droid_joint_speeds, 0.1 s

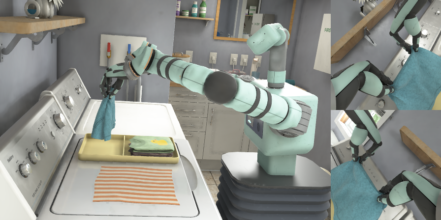R joints 93 44 -53 80 81 -78 60, 649 -64 251, 29 10 -95, 89 32 31, 0, tips 13 31 105, 19 43 106, 3 45 105. L joints 109 48 -79 79 89 -61 63, 649 48 250, 28 -11 -95, -89 33 -30, 0, tips 12 -30 105, 18 -41 105, 3 -42 105. Torso joints 269. Base. Camera 586 1253 529, -11 -96 -26, -99 10 8

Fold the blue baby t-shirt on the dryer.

[-0.03, 0.05, 0.02, 0.03, 0.01, 0.02, -0.02, 1.00, 0.000, 0.000, 0.000, 0.000, 0.000, 0.000, 0.000, 0.000, 0.000, 0.02, -0.05, -0.01, -0.03, 0.00, -0.02, 0.02, 1.00, 0.000, 0.000, 0.000, 0.000, 0.000, 0.000, 0.000, 0.000, 0.000, 0.000, 0.000, -0.057, 0.00]
